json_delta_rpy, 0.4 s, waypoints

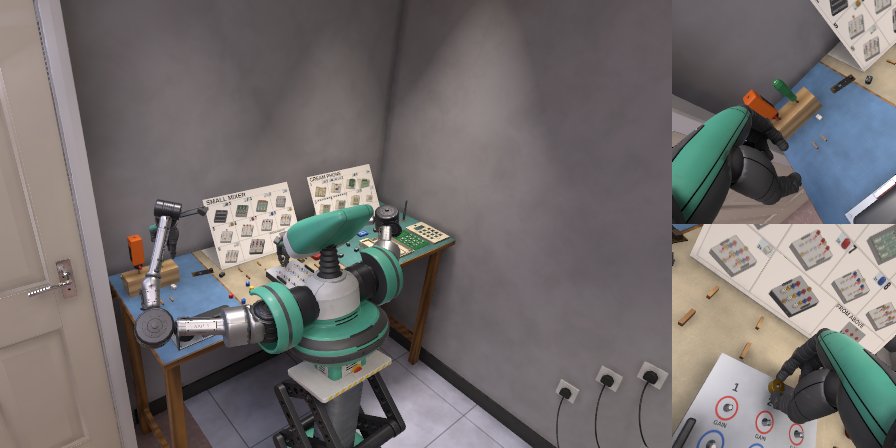R 545 -154 49, 1 1 -100, 100 -5 1, 5, tips 13 32 124, 16 59 126, 7 45 63, -10 43 56, -22 42 51. L 473 328 291, 0 0 -100, -99 17 0, 18, tips 15 -24 125, 15 -70 125, 7 -43 74, -10 -40 66, -21 -39 60. Base. Camera -785 764 1065, 66 -60 -45, -63 -77 8

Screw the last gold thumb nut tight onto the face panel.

{"right": {"position": {"x": -1.1, "y": 0.4, "z": -0.8}, "rotation": {"roll": 0.1, "pitch": 0.0, "yaw": -13.4}, "grip": 0.00, "thumb": {"thumb_x": 5.8, "thumb_y": 17.2, "thumb_z": -5.3}, "index": {"index_x": 2.5, "index_y": -16.6, "index_z": -6.2}, "middle": {"middle_x": 0.0, "middle_y": 0.1, "middle_z": 0.0}, "ring": {"ring_x": -0.4, "ring_y": -0.4, "ring_z": -0.5}, "little": {"little_x": 0.7, "little_y": -0.9, "little_z": 0.8}}, "left": {"position": {"x": -0.5, "y": -0.1, "z": 0.1}, "rotation": {"roll": 0.2, "pitch": 0.1, "yaw": -0.3}, "thumb": {"thumb_x": -0.1, "thumb_y": -0.1, "thumb_z": 0.0}, "index": {"index_x": -0.1, "index_y": 0.2, "index_z": -0.1}, "middle": {"middle_x": 0.0, "middle_y": -0.1, "middle_z": 0.2}, "ring": {"ring_x": 0.0, "ring_y": -0.2, "ring_z": -0.2}, "little": {"little_x": 0.2, "little_y": 0.0, "little_z": 0.0}}, "base": {"forward": -0.2, "left": 0.4, "turn_left": 0.0}}
